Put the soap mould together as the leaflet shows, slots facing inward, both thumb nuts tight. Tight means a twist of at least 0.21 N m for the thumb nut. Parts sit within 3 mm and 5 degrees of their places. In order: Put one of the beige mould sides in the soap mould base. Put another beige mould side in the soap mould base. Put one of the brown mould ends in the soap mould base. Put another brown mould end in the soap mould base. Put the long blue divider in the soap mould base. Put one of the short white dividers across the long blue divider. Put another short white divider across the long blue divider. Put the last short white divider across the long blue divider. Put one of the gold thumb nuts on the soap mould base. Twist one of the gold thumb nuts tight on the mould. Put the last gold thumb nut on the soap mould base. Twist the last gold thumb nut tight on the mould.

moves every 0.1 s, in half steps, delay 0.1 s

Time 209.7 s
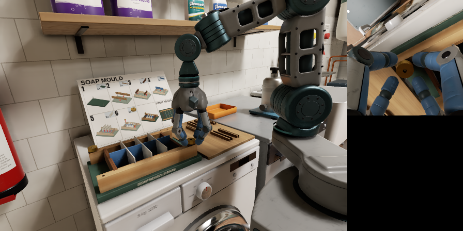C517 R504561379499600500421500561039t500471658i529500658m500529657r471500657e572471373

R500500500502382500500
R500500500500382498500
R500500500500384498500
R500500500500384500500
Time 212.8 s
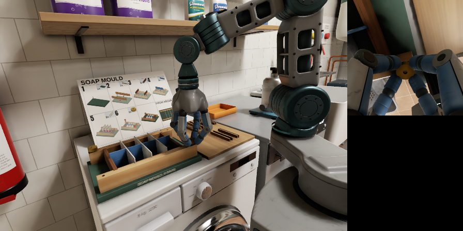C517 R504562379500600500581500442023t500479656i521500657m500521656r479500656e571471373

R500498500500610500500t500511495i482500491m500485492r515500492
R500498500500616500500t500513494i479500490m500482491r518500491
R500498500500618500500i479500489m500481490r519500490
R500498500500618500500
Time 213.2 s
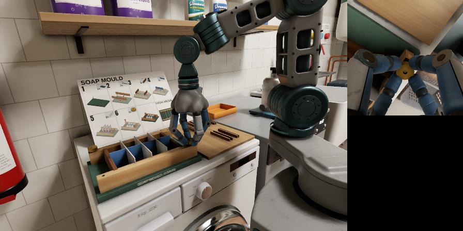C517 R504562379500600500524500403022t500479656i521500657m500521656r479500656e571471373

R500498500500616500500
R500498500500616500500t500512494m500482491r518500491e502506504
R500498500500618500500
R500498500500618500500
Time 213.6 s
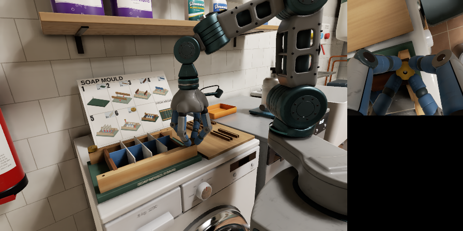C517 R504562379500600500432500426022t500480656i521500657m500521656r480500656e571471373

R500498500498616500500
R500498500500616500500
R500498498500616500500t500511495i480500490m500483491r517500491
R500498498500618500500
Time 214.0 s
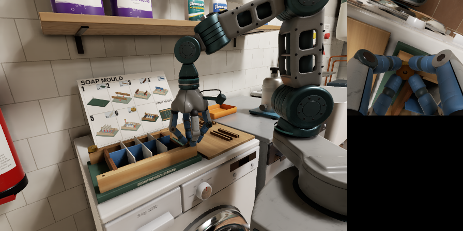C517 R504562379500600500400500504022t500480656i521500657m500521656r480500656e571471373

R500498500500618502500
R500498500500616500500
R500498500498616500500
R500498500500616500500i481499490
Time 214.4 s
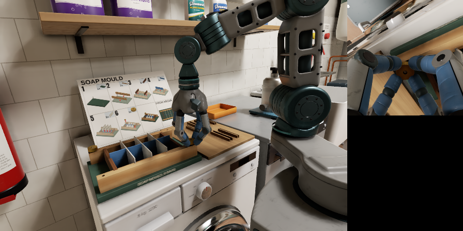C517 R504562379500600500439500579022t500480656i521500657m500521656r480500656e571471373

R500498500500618500500
R500498500500618500500r516499492
R500498500500616500500i481499490
R500498500500616500500
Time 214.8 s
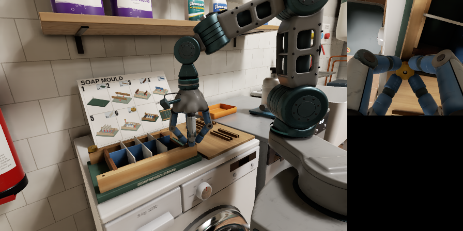C517 R504562379500600500511500599022t500479656i521500657m500521656r480500656e571471373

R500498500500618500500
R500498500500618500500
R500498500500604500500
R500498500500580500500
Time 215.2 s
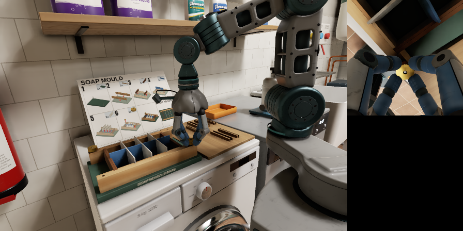C517 R504562379500600500588500547022t500479656i521500657m500521656r480500656e571471372

R500498500502550500500
R500498500502522500500
R500498500500506500500t500508496i484499492m500487493r513499494
Rt500506497i487499493m500490495r510499495
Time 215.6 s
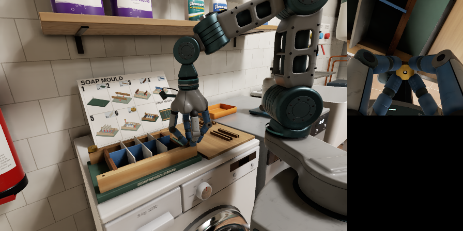C517 R504562379500600501599499517022t500479656i521500657m500521656r480500656e571471372

Ri487499493r510499495
Rt500504499i493500497m500494498r505500498
Rt500501500i499500500m500499500r501500500
Rt500498500i502500500m500502500r498500500
Rt500496500i504500500m500504500r496500500
Rt500496499i504500499m500504499r496500499
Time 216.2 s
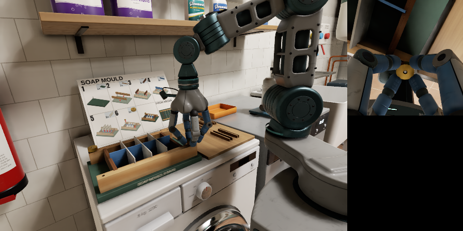C517 R504562379500600500599500517027t500477657i523500657m500523657r477500657e571471372

Rt500497500i503500500
Rt500497500i504500500m500503500r497500500
Rt500497501m500503501r497500501
R500498500500486500500
R502494498500464500500r498500501
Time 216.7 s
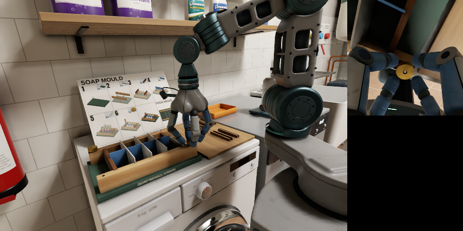C517 R504562379500600500598500518036t500472657i528500657m500527657r473500656e571471372

R502494498500434500500
R502496500500406500500
R500498500500390500500
R500500500500384500500
